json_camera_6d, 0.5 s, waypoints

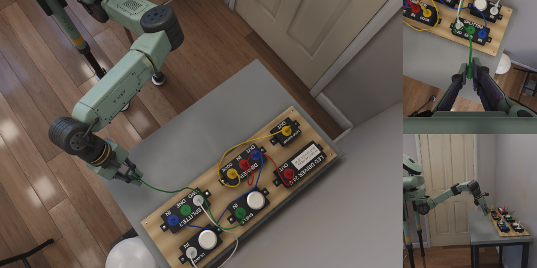R -186 118 831, 38 47 80, -53 82 -23, 11. Base. Camera 1011, 0 -26 -96
{"arm": {"position": [-0.186, 0.118, 0.831], "rotation": [0.757, 0.337, -0.559, -0.530, 0.817, -0.225], "gripper": 0.011}, "base": [0.000, 0.000, 0.000]}

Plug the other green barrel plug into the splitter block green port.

{"arm": {"position": [-0.072, 0.195, 0.838], "rotation": [0.389, 0.137, -0.911, -0.691, 0.697, -0.190], "gripper": 0.000}, "base": [0.000, 0.000, 0.000]}
